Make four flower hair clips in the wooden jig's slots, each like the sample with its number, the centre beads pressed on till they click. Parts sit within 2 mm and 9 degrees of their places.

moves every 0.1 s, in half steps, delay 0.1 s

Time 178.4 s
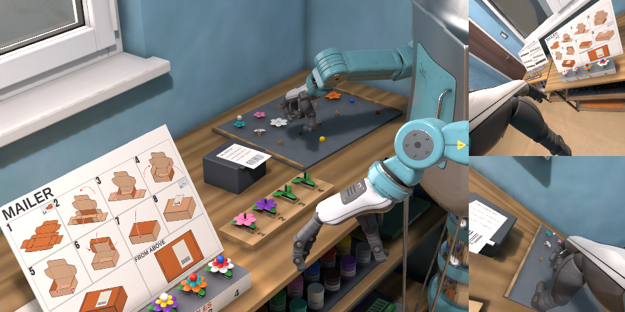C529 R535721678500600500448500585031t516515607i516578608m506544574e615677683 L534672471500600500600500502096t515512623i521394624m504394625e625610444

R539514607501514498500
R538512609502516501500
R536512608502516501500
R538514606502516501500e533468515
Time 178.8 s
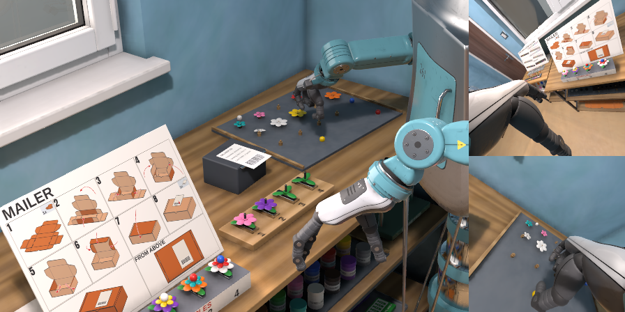C529 R541723698500600500456500590031t516515607i516578608m506544574e625669687 L534672471500600500600500502096t515512623i521394624m504394625e625610444

R539514607500516500500e528468516
R539514607500514500500e521474512
R539512607503514499500e515478510
R539512607503516499500e508482510
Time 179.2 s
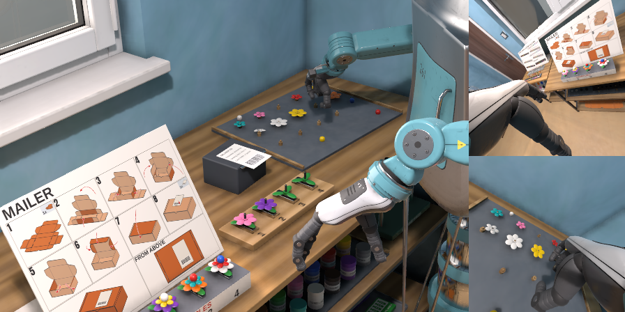C529 R550726721500600500466500594031t516515607i516578608m506544574e630663690 L534672471500600500600500502096t515512623i521394624m504394625e625610444

R539514607500516500500e501484513
R538514606500514500500e496486514
R538512606502514501500e489488517
R537514604502512501500e483488518
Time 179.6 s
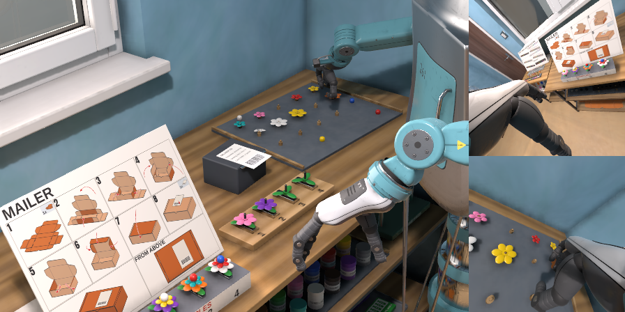C529 R557729744500600499477501597031t516515607i516578608m506544574e629660694 L534672471500600500600500502096t515512623i521394624m504394625e625610444

R535516600503508499500e478488519
R527516578
R517520550
R508516524
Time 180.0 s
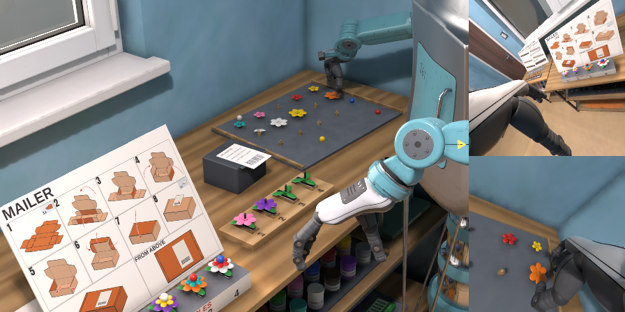C529 R563733761500600500480500598031t516515607i516578608m506544574e624658697 L534672471500600500600500502096t515512623i521394624m504394625e625610444

hold
hold
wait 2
R500500500
R500504500
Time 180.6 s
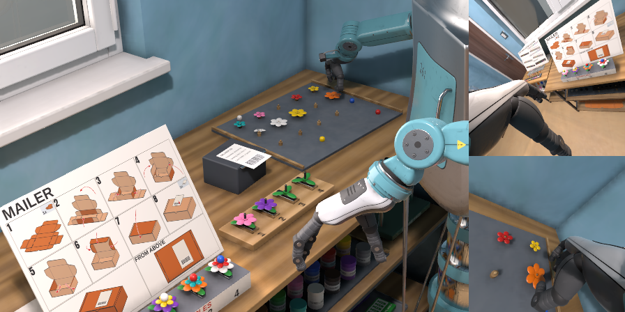C529 R564734761500600500480500598031t516515607i516578608m506544574e624658697 L534672471500600499600500502096t515512623i521394624m504394625e625610444

R500514500
R498522499
R500528500500502500500
R500528500
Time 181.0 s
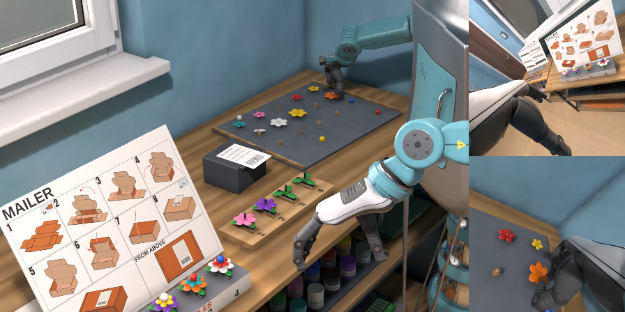C529 R564738761500600500481500598031t516515607i516578608m506544574e622661696 L534672471500600500600500502096t515512623i521394624m504394625e625610444

R500526500
R500520500
R500512500
hold
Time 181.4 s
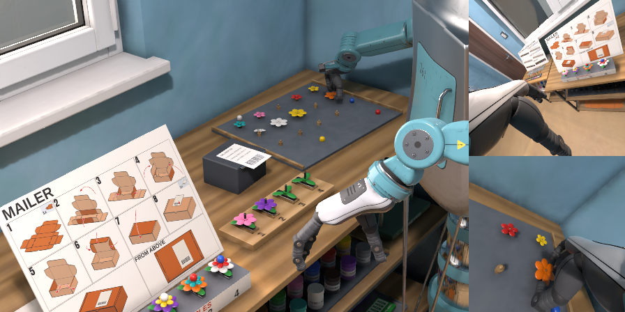C529 R564742761500600500481500598031t516515607i516578608m506544574e620663695 L534672471500600500600500502096t515512623i521394624m504394625e625610444

hold
Rt500501500i500499500
Rt501504499i501495500
Rt501504499
Rt501504499i501495500
Rt500504500i500495500
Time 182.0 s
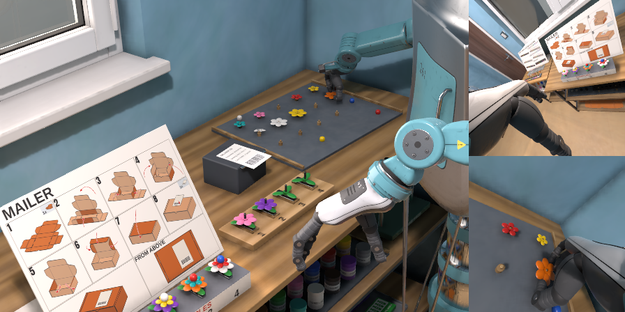C529 R564742761500600500481500598024t516519606i517573608m506544574e620663695 L534672471500600499600500502096t515512623i521394624m504394625e625610444

Ri500495500
Rt500503500i500499500
Rt500500499i500498499m500500499
Rt500501499i500496498m500500497
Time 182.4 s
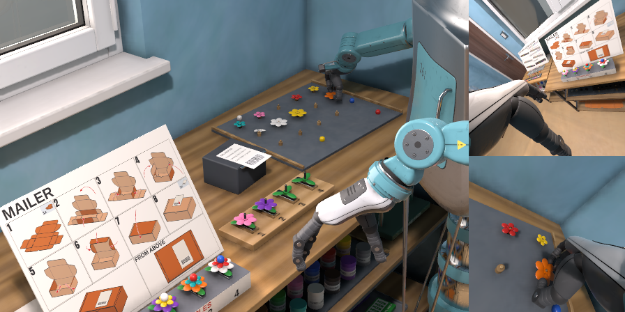C529 R563742761500600500481500598022t516521607i517571608m506544574e620663695 L534672471500600500600500502096t515512623i521394624m504394625e625610444

hold
Rt501503500i501495499m500500497
Rm500500497
Rt500503499m500500497
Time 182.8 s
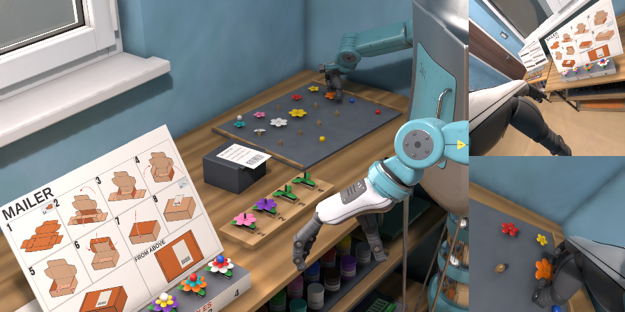C529 R564742761500600500481500598021t517521607i517570608m506544571e620663695 L534672471500600500600500502096t515512623i521394624m504394625e625610444

Rm500500497
R500496500
R500480500m500500497
R498464489
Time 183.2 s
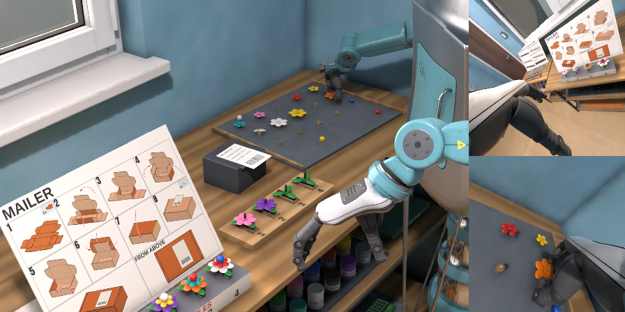C529 R564740761500600500481500598021t517521607i517571608m506544567e621662695 L534672471500600499600500502096t515512623i521394624m504394625e625610444

R495456461500498500500
R491458430500494500500e548486489
R490470407498490499500
R486482397498486499500
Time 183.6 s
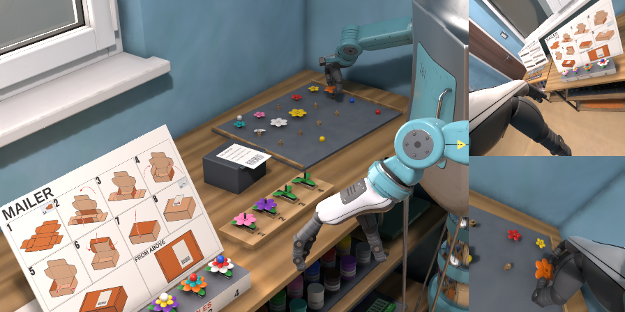C529 R562733751500600501478499598021t517521607i517571608m507544565e630660693 L534672471500600500600500502096t515512623i521394624m504394625e625610444

R484490394498484499500
R482492392499484502500e529506474
R482490392499484502500
R482490392498484499500
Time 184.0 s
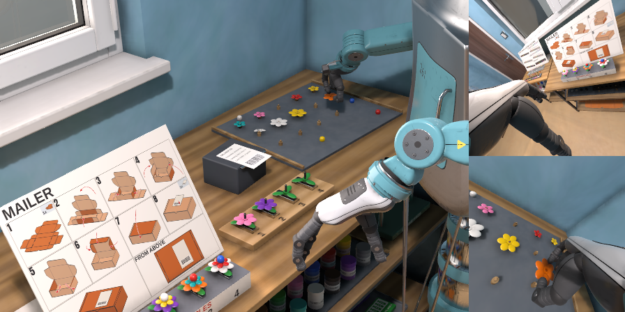C529 R559730729500600501468499595021t517521607i517571608m507544565e636661687 L534672471500600499600500502096t515512623i521394624m504394625e625610444

R480492393498482499500
R477490394498482499500e504514483
R474490394498484499500e498516489
R473490396499484502500e490522486
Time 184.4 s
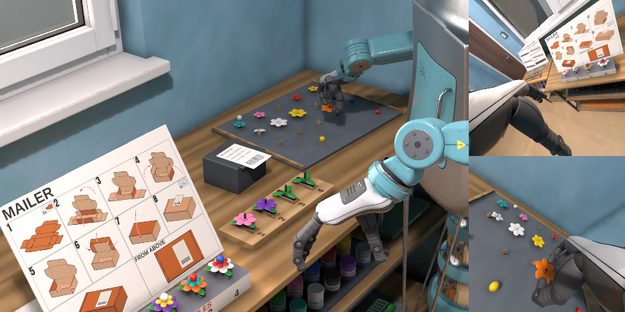C529 R555728706500600501456500590021t517521607i517571608m507544565e638665683 L534672471500600499600500502096t515512623i521394624m504394625e625610444

R472490397499484502500e485526483
R470490396498484499500e477532485
R467490397498482499500e468536483
R465490398500482500500e461540479
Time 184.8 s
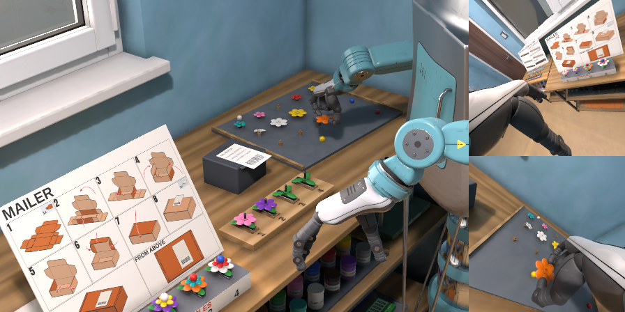C529 R549726684500600500446500584021t517521607i517571608m507544565e633671679 L534672471500600499600500502096t515512623i521394624m504394625e625610444

R464490399500484500500e454542475
R462490398498484499500e448544470
R461490400498482499500e444544465
R458490400498482499500e441544459
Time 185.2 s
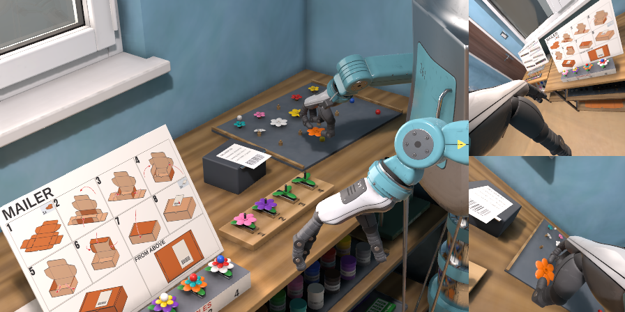C529 R540723660500600501435500576021t517521607i517571608m507544565e623681673 L534672471500600499600500502096t515512623i521394624m504394625e625610444

R458492400498484499500e437542454
R455494401500484500500
R454498403499484502500
R455506405497486501500
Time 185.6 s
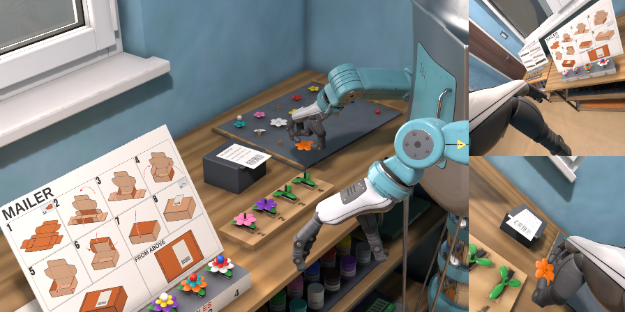C529 R531722639500600501426499568021t517521607i517571608m507544565e609689662 L534672471500600499600500502096t515512623i521394624m504394625e625610444

R459520413498488499500
R468532429
R480538458
R492534483499498502500e493502496
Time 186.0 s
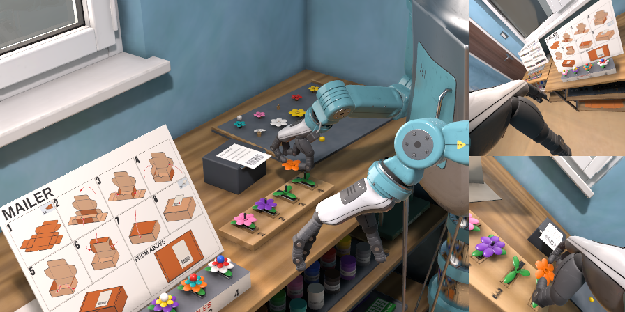C529 R524727625501600500423500564021t517521607i517571608m507544565e602692651 L534672471500600499600500502096t515512623i521394624m504394625e625610444

R498520496
R500506500
hold
hold
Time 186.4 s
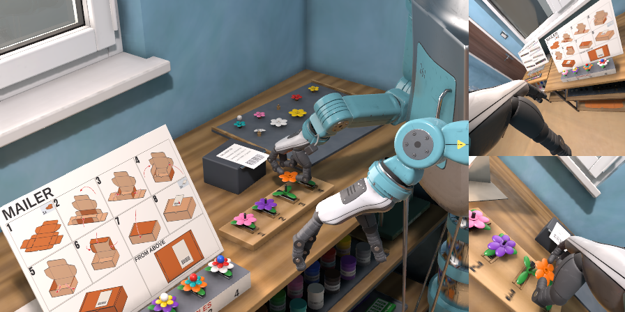C529 R524730624500600500422500563021t517521607i517571608m507544565e601692652 L534672471500600500600500502096t515512623i521394624m504394625e625610444

hold
R498500496
R496500492
R494500491
R494500491
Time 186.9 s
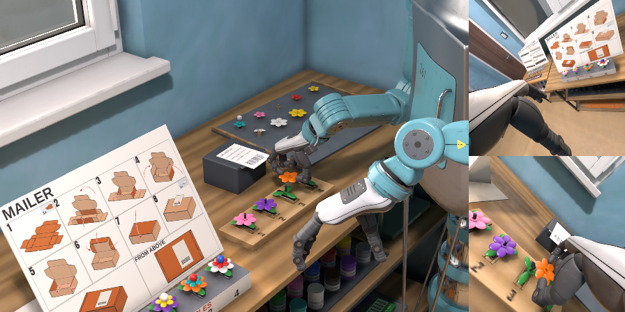C529 R523730623500600500422500563021t517521607i517571608m507544565e601693651 L534672471500600499600500502096t515512623i521394624m504394625e625610444

R495500489
R495502489e486500500
R494502491e481498507
R496502492e482498509
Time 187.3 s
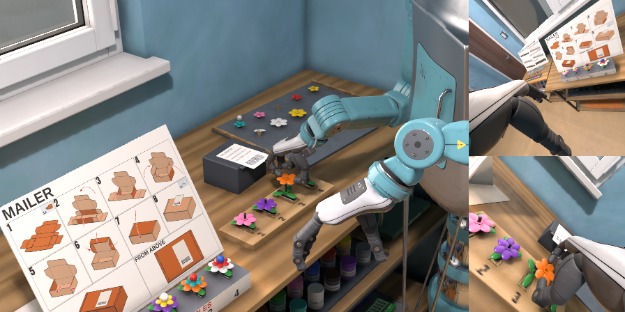C529 R522730621500600500422500563021t517521607i517571608m507544565e598693651 L534672471500600499600500502096t515512623i521394624m504394625e625610444

R497502493e488498504
R497504493e491500499
R498506496
R498508499
